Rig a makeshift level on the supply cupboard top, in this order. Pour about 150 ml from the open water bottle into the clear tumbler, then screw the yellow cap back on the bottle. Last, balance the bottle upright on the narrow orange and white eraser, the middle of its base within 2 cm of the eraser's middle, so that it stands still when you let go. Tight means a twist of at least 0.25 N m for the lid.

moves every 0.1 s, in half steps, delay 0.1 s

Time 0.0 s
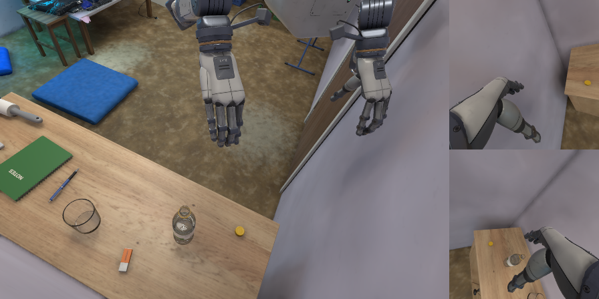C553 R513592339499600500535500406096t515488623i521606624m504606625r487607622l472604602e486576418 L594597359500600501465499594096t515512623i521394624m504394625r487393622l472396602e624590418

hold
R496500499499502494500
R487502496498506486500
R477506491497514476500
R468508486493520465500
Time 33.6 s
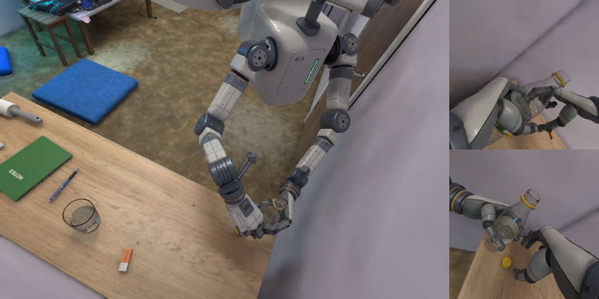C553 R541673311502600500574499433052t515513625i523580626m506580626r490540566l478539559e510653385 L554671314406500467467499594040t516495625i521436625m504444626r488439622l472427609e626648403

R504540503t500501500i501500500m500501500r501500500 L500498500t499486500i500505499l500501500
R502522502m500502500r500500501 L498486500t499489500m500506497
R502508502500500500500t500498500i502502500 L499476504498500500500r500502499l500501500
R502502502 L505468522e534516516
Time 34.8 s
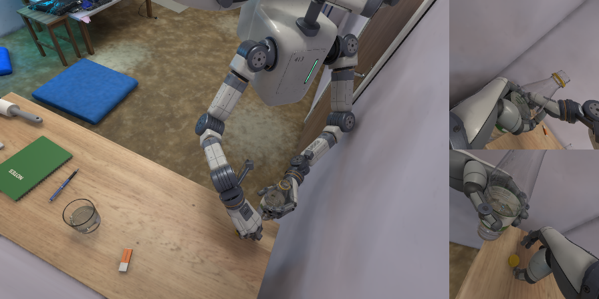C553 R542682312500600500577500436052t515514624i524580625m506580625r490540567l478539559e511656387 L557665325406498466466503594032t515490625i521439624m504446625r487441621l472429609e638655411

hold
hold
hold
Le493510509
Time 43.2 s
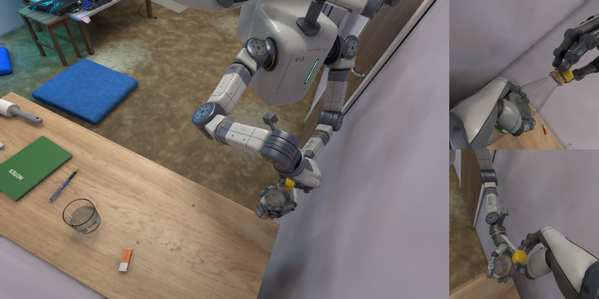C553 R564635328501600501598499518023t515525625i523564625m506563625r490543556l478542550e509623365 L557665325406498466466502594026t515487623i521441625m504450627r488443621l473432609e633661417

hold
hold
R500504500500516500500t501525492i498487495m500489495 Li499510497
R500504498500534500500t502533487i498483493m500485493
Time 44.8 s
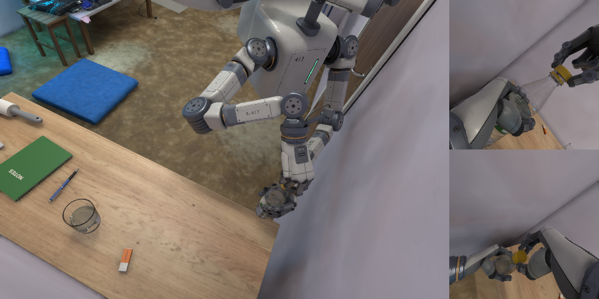C553 R563636327497600498522499402022t513526624i524563625m507562625r490543556l478542550e503623368 L557665325406498466466502594026t515487623i520441625m504450626r488444621l473432609e633661417

R500504500498568502500e529438472
R498504502500560502500e522420479
R498506502500560502500e523408487
R496506501498564502500t508535487i497482494e531400490 L500498500
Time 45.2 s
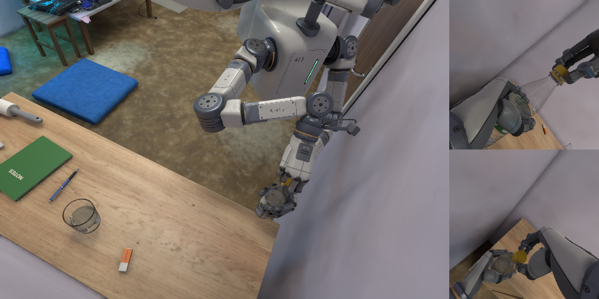C553 R563636327495600498471497404022t513525624i524563625m507562625r490543556l478542550e509610362 L557665325406498466466502594026t515487623i520441625m505451626r488444621l473432609e633661417

R496506501498568502500e543408492
R496504501498560500500e542430497
R496506501500544500500e532456500
R498506500500524500500
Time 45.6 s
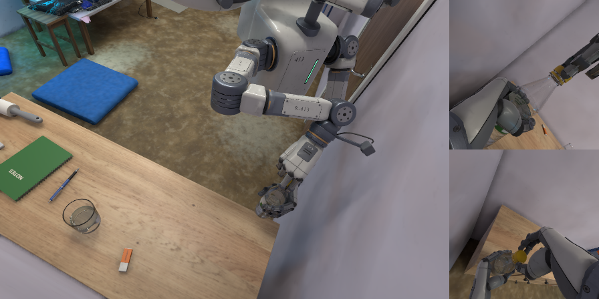C553 R563635328494600499432495427022t514525625i524563625m507562625r490543556l478542550e517591360 L557665325406498467467502594026t515487623i520441625m505451626r488444621l473432609e633661417

hold
hold
Rt505527491i497486495m499489495
Rt502510498i499495499m500496499
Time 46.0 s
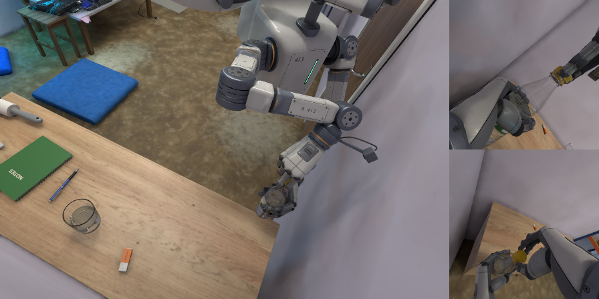C553 R562635328494600499424495435022t515525625i524563625m507562625r490543556l478542550e519588360 L557665325406498466466502594026t515487623i520441625m505451626r488444621l473432609e633661417

Rt500499500i500501500m500501500
Rt500497500i500503500m500503500 Lt501485499
Rt501496500i500506500m500505500
Rt501493499i500511500m500514500r500498503l500498504
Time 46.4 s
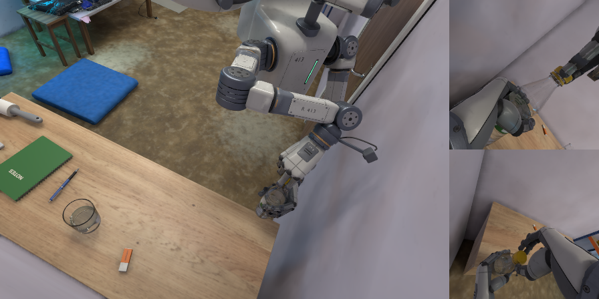C553 R562636328494600499424495435027t514521625i524565625m506563625r490543556l478542550e519588360 L557664325406497466466502594026t515487623i520441625m505451626r488444621l473432609e633661417

Rm500512500r501497504l500499503
Rt500498500i500505500m500507500r500498506l501498505
R500500500500498500500t500502500m500501500l501499503
R500500500502480500500r500500502e485488508
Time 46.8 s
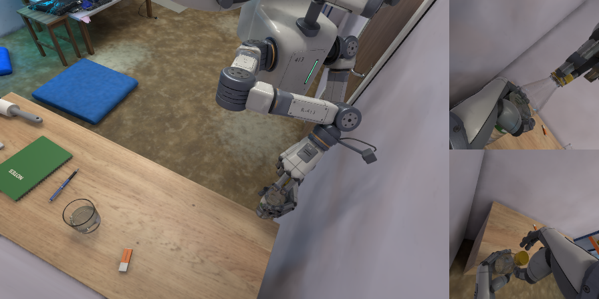C553 R562636328494600499424495435045t515515624i524575625m506576625r490540560l478540554e519589360 L557664325406498466466503594026t515487623i521441625m505451626r488444621l473432609e633662418

R500500500504458498500r500500502l500500502 Lt503485499i500511497m499509495
R502500500504432498500r500500502
R504502499503410496500r500500502l500500502
R504502499505402495500r500500502e416520539
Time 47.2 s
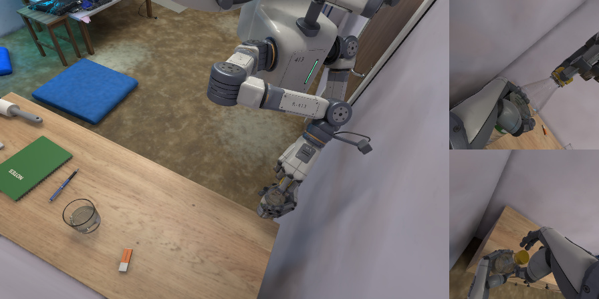C553 R563636327495600500447498415042t515518624i524575625m506575625r490540564l478539557e512588363 L557664325406498466466503594026t515487623i521441626m503451625r488444621l473432609e633662418

R502500502506402497500l501500502 Lm502509496
R502500502504400499500
R502500502502400500500
R502498500502406498500
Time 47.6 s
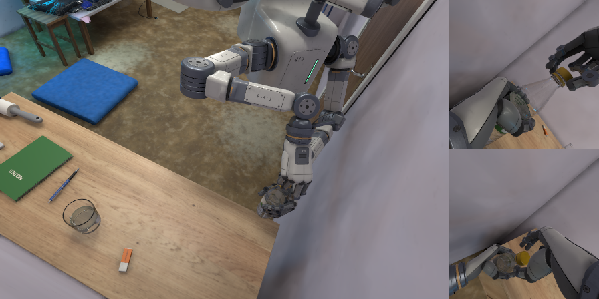C553 R564637328497600501519502402042t515518624i524575625m506575625r490540566l479539559e496594372 L557665325406498466466503594026t515488623i521442625m503452625r488444621l473432609e633661417

R502498502502408498500
R500500502502410500500e489506509
R500500500502412500500
R500500500502408498500
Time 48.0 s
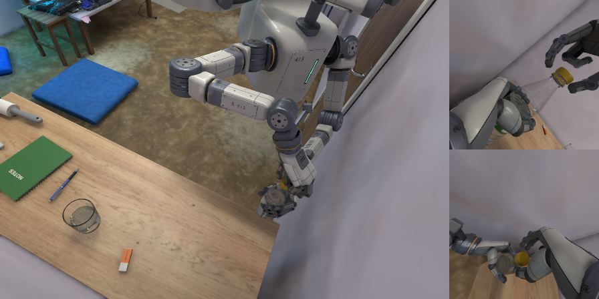C553 R564637328497600501577503437042t515518624i524575625m506575625r490540566l479539560e490597376 L557665325406498466466503594026t515488623i521442625m503452626r488444621l473432609e633661417

R501502504502406500500
R501500504502416500500
R500500502502434498500
R500500502502456498500t500505500i500495500m500495500
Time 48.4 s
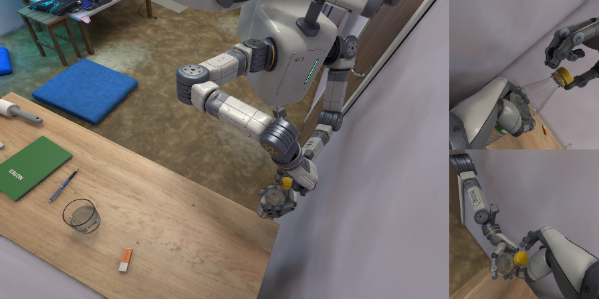C553 R564637328497600501600503498042t515518624i524575625m506575625r490540566l479539560e496599371 L557665325406498466466503594026t516488623i521442625m503452626r488444621l473432609e633661417

R500500502500480500500
Ri500495500m500495500
Rt500498500i500495500m500495500 Lt501484499m502510494
Ri500495500m500495500
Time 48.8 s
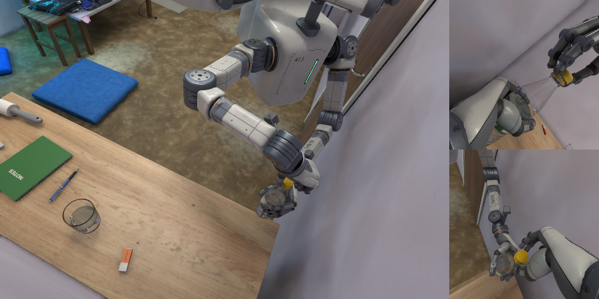C553 R564637329497600501598502519034t515521624i524570625m506571625r490540566l479539560e499599368 L557665325406498466466503594026t516488623i521442625m503452626r488444621l473432609e633661417

Ri500495500m500495500
Ri500495500m500495500 Lt502484499m499508496
Ri499500500m500495500
Rm500495500
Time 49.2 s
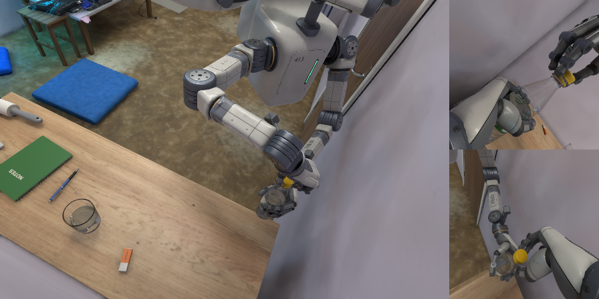C553 R564637329497600501598502518030t515519624i524564625m506564625r490540566l479539560e499599368 L557665325406498466466503594026t516488623i522442625m506452625r488444621l473432609e633661417

Rm500495500
R500500500m500495500
Rt501510499i500496499m500497498l500500499
Rt501518497i499492498m500494496r500500497l500500497
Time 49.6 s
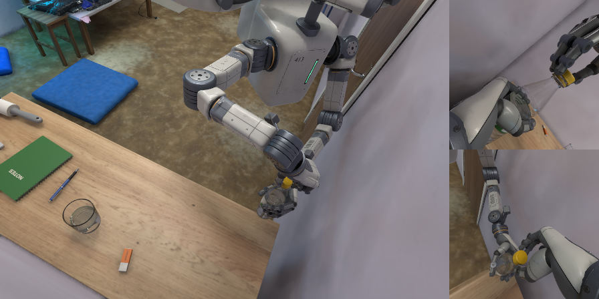C553 R564637329497600501598502518029t515518624i523566625m506559626r490540566l479539560e499599368 L557665325406498466466503594026t516488623i521442625m506452625r488444621l473432609e633661417

hold
R500500500500508500500t501515497i499493498m499491496r500500497l501500497
R500500500500524500500t502518495i499491497m499490495r500500497l501501498e487492510
R500500500498542500500t503522494i499490497m499489495l501501498
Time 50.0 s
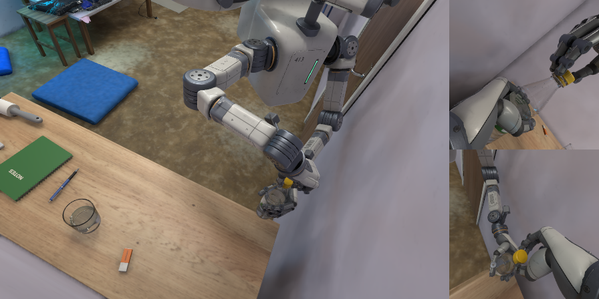C553 R564637328497600501599502516024t514523624i523563625m507560625r490540563l479539557e499599368 L557665325406498466466503594026t515488623i521442625m506451625r488444621l473432609e633661417

R500500498498560500500r500500497l500500498 Lt503484499m499509495
R500500498498570500500t503523494i498488497m499487495l500500498
R500500500498574500500r500501497l500500498
R500498500498574500500t504526492i498487496m500486494l500501498 Lm502510494
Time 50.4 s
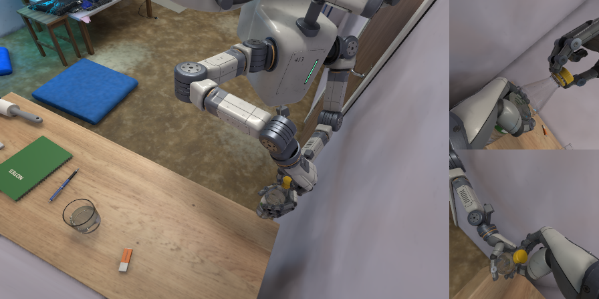C553 R564637328497600501597503475022t514523624i524563625m506559625r490540560l479540554e493598374 L557664325406498466466503594026t515488623i521442625m503452625r488444621l473432609e633662418

R500500500498574500500t504530490i498485494m500485492r500501498
R500500500498574500500t504533489i498484494m499484492r500501498l500501499 Lm501509495
R498502498498576502500t503526492i498488495m499488494l500501499e507482495 Lm497505498
R498502498498576502500t503524493i498489496m500490495r500501499l500501499 Lm497507497
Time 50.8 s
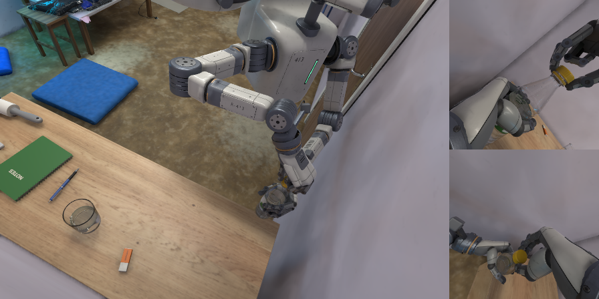C553 R564637328497600500569502427022t515523624i524562625m506558625r490541557l478541552e490597377 L557665325406498466466503594026t517488623i522443625m507452625r488444621l473432609e633662417

R498500500498574500500t504526493i498488496m500489495r499502499 Lm499508496
R500502500500574500500t504529491i498487496m499487494 Lm501510495
R500500500500576500500t504532489i498485494m499485492
R498502498498576500500t505533488i498484494m499484492e553472469
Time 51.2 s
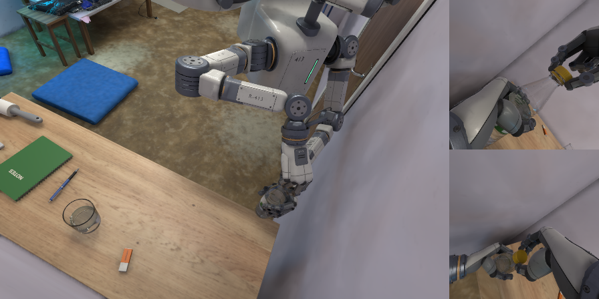C553 R563637327497600501520501402022t514523624i524562625m506558625r490543556l478542551e495593372 L557665325406498466466503594026t517488623i521443625m504452625r488444621l473432609e633661417

R498502498498576500500 Lm499508495
R498500500498568500500
R500502500500552502500
R500502500500532502500t511532488i496485494 Lt500483500m501509496
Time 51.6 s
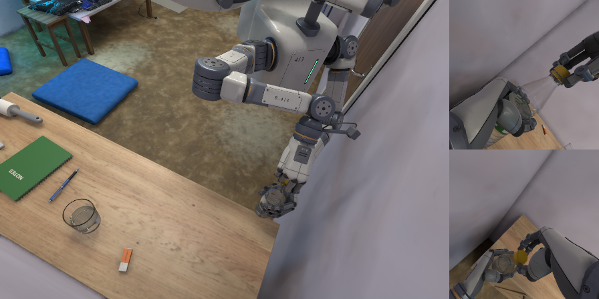C553 R563637327498600500466500406020t510524624i525561625m506558625r490543556l478542551e506588366 L557664325406498467466502594026t517488623i521443625m504452625r488444621l473432609e633661417

R500502500500514500500
Rt515531489i496484494
R500500500500502500500
hold
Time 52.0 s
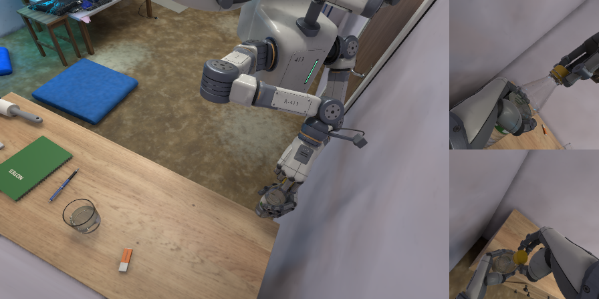C553 R563637327497600501453499412019t508525623i524561625m506558625r490543556l478542551e510588364 L557665325406498467467502594027t517489624i521442626m505452626r488444621l473432609e633661417

Rt515532488
R500502500500506500500
R502502498500516500500t516532488i496483493m500486492
R502502498500522500500e521490493
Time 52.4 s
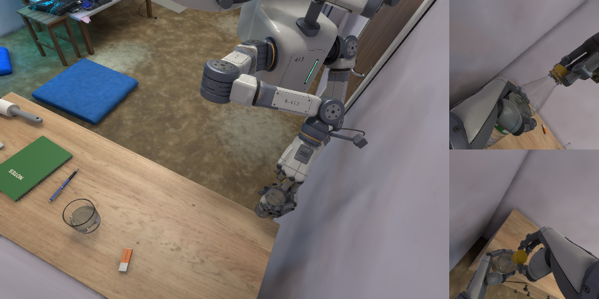C553 R563637327497600501452499412019t510525623i524561625m505557625r490543556l478542551e510588364 L557664325406498467467502594027t517489624i521442626m505451626r488444621l473432609e633661417

R502502498500524500500e524480497
R500500500498520500500 Lt498483499m500510494
Rt516533488
R500502498
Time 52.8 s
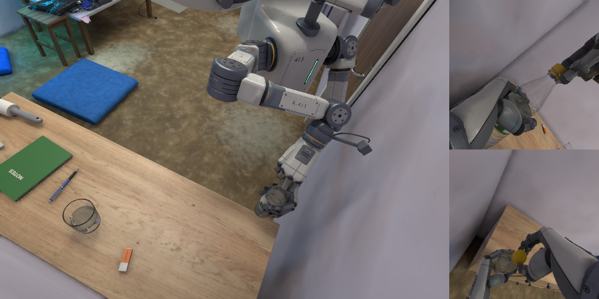C553 R563637327497600501440499420019t510524624i523561625m508557625r490543556l478542551e514585363 L557664325406497467467502594027t518488624i521441626m504451626r488444621l473432609e633661417

Rt517533487 Lm502511494
hold
Rt510517496i498491497m498493497
R500500498500504500500t499500500i500500501m500500501 Lt498483499m501510495
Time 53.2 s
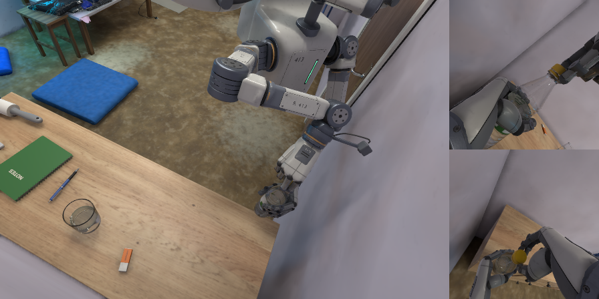C553 R563637327497600501439499421019t511524624i523561625m508556624r490543556l478542551e515585363 L557664325406497467467502594027t517488624i521441626m504452625r488444621l473432609e634661417

Rt500498500i500502500m501502500
Rt501497500i500505500m501504500 Lm499509495
R502502500t503494500i500511500m501515500r500499502l500499501 Lm498508496
Rt506491500i500512500m501516500r501497503l501498505 Lm500509495
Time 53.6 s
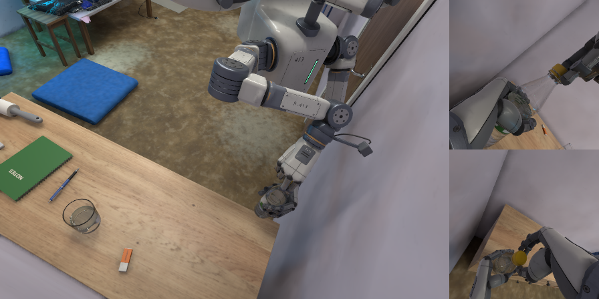C553 R563637327497600501438499422025t509520624i523563625m508559625r490543556l478542551e515585363 L557664325406498467467502594027t516488624i521442626m505451626r488444621l473432609e633661417

Rt504496500i500509500m500517499r500499505l500499503 Li499511496m502511493
Rt503501500m498507500r500499503l501498505 Lt502483499i499512496m500510494
Rr500501505l501499504 Lm499509495
Rm498499501l501499504
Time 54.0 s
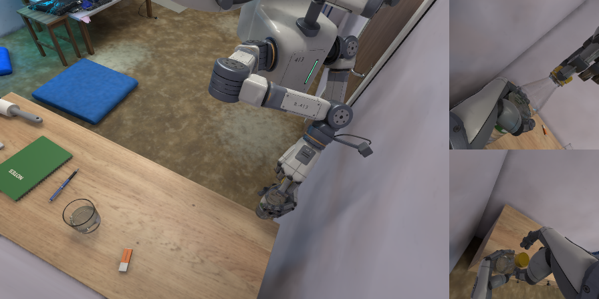C553 R563637327497600501438499422046t514515624i523575625m508577624r490541560l478540555e515585363 L557664325406498466466503594026t514488624i521443625m505452625r488444621l473432609e633662418

R500500500500488500500l500500502 Li500510497m502510495
R500500500502470500500r500500502l500500501 Lt502483499m499509496
R500498500502448500500t500501501l500500501
R502498502502426498500r500499501e437510528 Lt503483499m502511494
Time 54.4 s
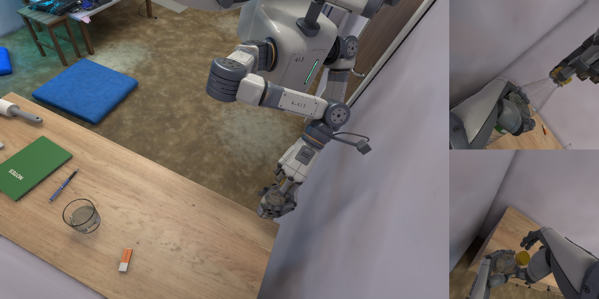C553 R563637327497600501446499416044t515517624i523576625m506577625r490542564l479539559e513586364 L557665325406498466466503594026t514488624i521442625m503452625r488444621l473432609e633662418

R502500502502424498500r500499501
R502500502502436500500 Li499511496m501510494
R502498500500460500500 Lm499508495
R500500500500482500500
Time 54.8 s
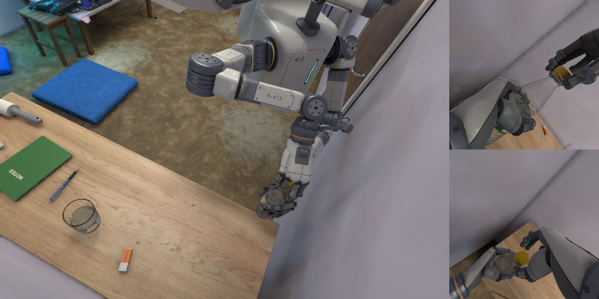C553 R564637327497600501495501400044t515517625i523576625m506577625r490540566l479539560e501589369 L557665325406498466466503594026t515488624i521443625m505452625r488444621l473432609e633661417

Li500509497m502510494
hold
Li499510497m501509495
R498500502 Lm500508496
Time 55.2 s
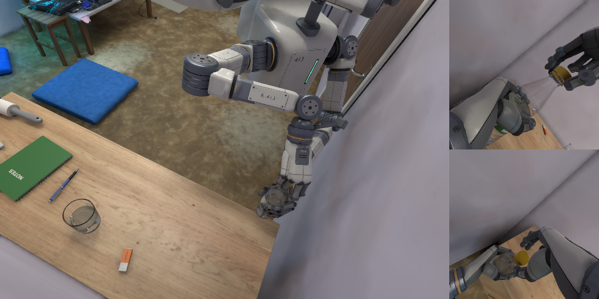C553 R564637327497600501503501400043t515518625i523576625m506577625r490540566l479539560e499590371 L557665325406498466466503594025t515488624i521443625m505452624r488444621l473432609e633661417

hold
R496500502t500506500i500496501m500495500 Lm498507497
hold
Rt500506500i500495500m500495500 Lm499509496
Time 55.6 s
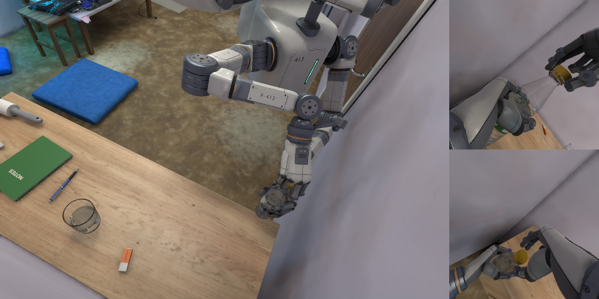C553 R563637327497600501503501400041t515519625i523575625m506575625r490540566l479539560e498590371 L557665325406498466466503594026t516488624i520442625m506452625r488444621l473432609e633661417

Rt500505500i500493500m500495500 Li500510497m501510495
Rt500505500i500493500m500495500
Rt500501500i500494500m500495500
Ri500498500m500495500
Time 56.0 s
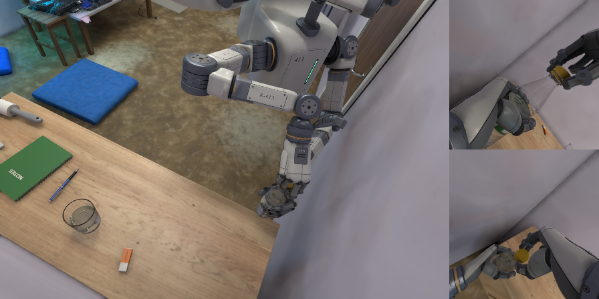C553 R563637328497600501503501400028t515525625i523567626m506568625r490540566l479539560e498590371 L557665325406498466466503594026t516488624i520442625m504452625r488444621l473432609e633661417

Ri500499499m500495500
Rt500501499m500494500
Rt501510498i500494499m500497499
Rt502523494i499488497m500492496r500500498l500500498
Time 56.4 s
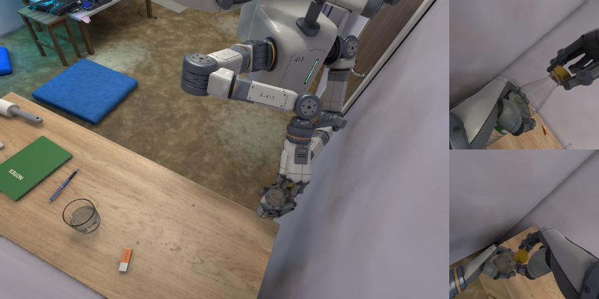C553 R563637327497600501503501400027t515523625i524566626m506564626r490540566l479539560e498590371 L557665325406498466466503594026t515488624i520442625m504452625r488444621l473432609e633661417

Rt503528491i498486496m499490494r500500497l501500497
R500500500498506500500m499489495
R500500500498516500500t503527491i498486495r500500497l501501497
R500498500498530500500i498485495m500488495r500500497
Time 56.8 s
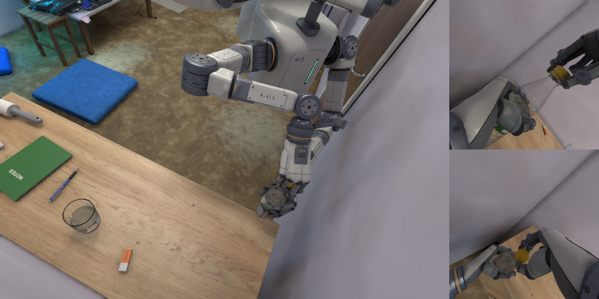C553 R563638327497600500501500400023t515526624i524565626m506563625r490540563l479539557e499590371 L557664325406498466466503594026t516488624i520442625m504452625r488444621l473432609e633661417

R500498500498542500500t504530490i497484495m500486494l500500498
R500500498498542500500t506533488i496482494m500485493r500500497l500500498e538480483
R500500498500534500500t509534486m499484492l500500498 Lt500484499
R500498500500522500500t512534487r500501497l500501498
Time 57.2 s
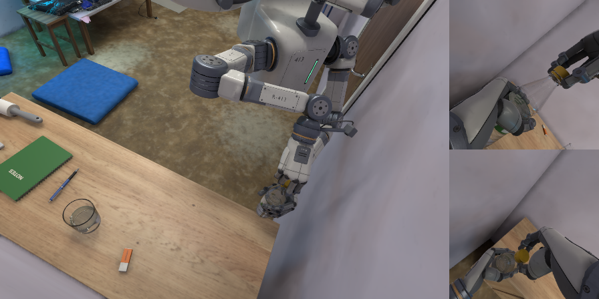C553 R563638327497600500475499403022t509527624i524563625m506564625r490540560l479540554e505587367 L557664325406498467466503594026t516488624i520442625m504452625r488444621l473432609e633661417

R500498500498510500500t513534487l500501498 L500502500
Rt514533487
Rr499501499l500501499
hold
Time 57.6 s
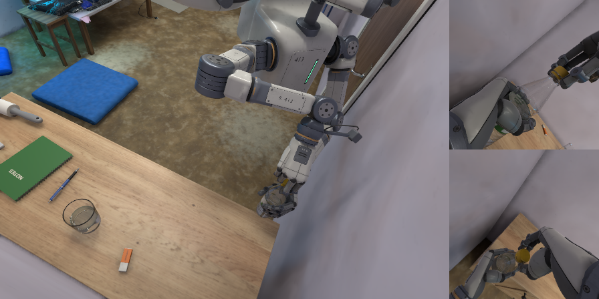C553 R563638327497600500466499406020t508528624i524562625m505563625r491541557l478541552e507586366 L557664325406498467467503594026t516488624i520442625m504452625r488444621l473432609e633661417

Rt515533487i497483493r499501499l500501499
hold
R500494500t516533486r500501499
hold
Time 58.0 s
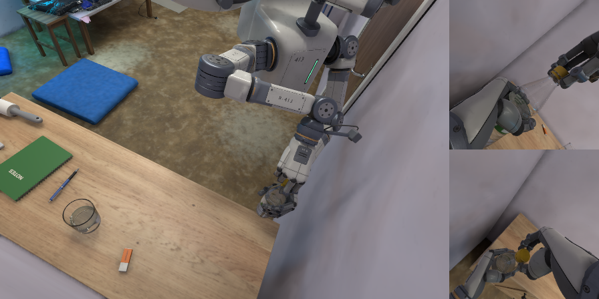C553 R563638327497600500466499406019t509528624i525562625m505563625r490542556l478542551e507586366 L557664325406498467467503594026t516488624i520442625m504452625r488444621l473432609e633661417

R500494498500502500500
Rt516533487i496481493m500485493
hold
Rt513525491i496485495m500488495 Lt498484499
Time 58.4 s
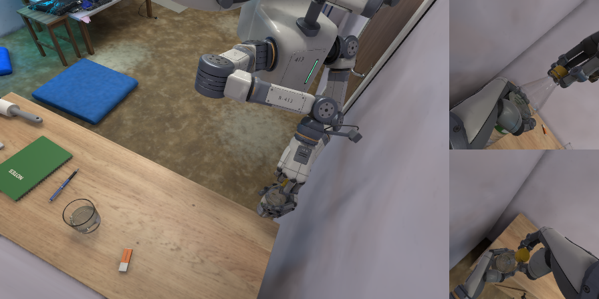C553 R563638327497600500466499406019t510529624i525563625m505563625r490543556l478542551e507586366 L557664325406498467467502594026t516488624i520442625m504452625r488444621l473432609e633661417

Rt504509498i498495499m500496499
R500496500t499499500i500501500m499501500
Rt500498500i501503500m499503500
Rt501497499i500505499m499504499
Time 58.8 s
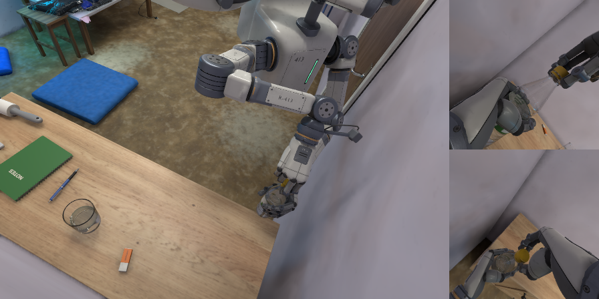C553 R563637327497600500466499406023t509526624i525564626m506564626r490543556l478542551e507586366 L557664325406498467467502594026t515488624i520442625m504452625r488444621l473432609e633661417

Rt504492500i500511499m500511500r500500503l500498503
Rt506492500i499509500m501509500r500499504l500499503
Rt507493500r500498507l501498505 Li500512496
Rt503499500r500499504l501499502
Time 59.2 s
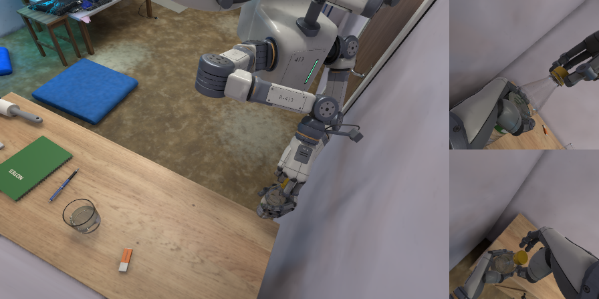C553 R563637327497600500465499406040t512518624i525574625m505573625r490542558l478541553e507586366 L557665325406498466466503594025t514488624i520442625m504452625r488444621l473432609e633661417

Rt500502500r500501504l500500502
R500500500500496500500r500500502l500500502
R500498502502472500500r500500502
R500496502502448500500l500500502 Lt502484499m501510494
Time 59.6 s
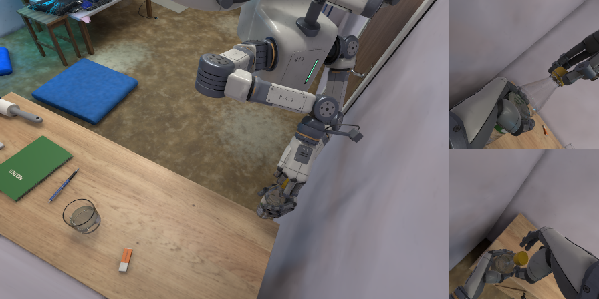C553 R563637327497600500466499406042t515518624i524576625m506575625r490542564l478540556e507586366 L557665325406498466466503594025t514488624i520443625m504452625r488444621l473432609e633661417

R500494502502438500500r500499501
R500496502502440500500t500504500i500495500m500496500r500499502l501499502
R500498500500462500500 Lt502483499i500510497m500508496
Ri500495500m500496500
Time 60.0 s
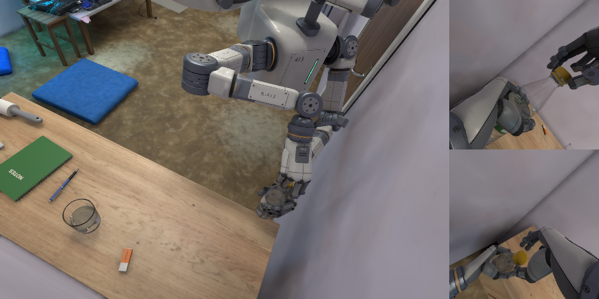C553 R563636328497600501508501400040t515519624i524574625m506574625r490540565l478540559e497590371 L557665325406498466466503594025t514488624i520443625m505453625r488444621l473432609e633661417

R500500500500498500500t500498500i500495500m500496500
Ri500495500m500496500
Ri500495500m500496500 Lt502483499m501509495
Ri500495500m500496500
